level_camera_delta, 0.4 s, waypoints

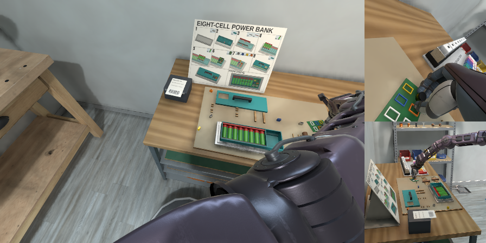R 641 581 355, 0 100 0, 100 0 8, 12, tips 12 24 104, 20 49 105, 5 49 105, -8 34 52, -17 33 47. Base. Camera 610, 0 84 55, 100 0 0

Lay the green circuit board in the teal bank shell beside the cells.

R498479500500499499488t502514496i498494498m500495498r500500497l500500498 B500500500
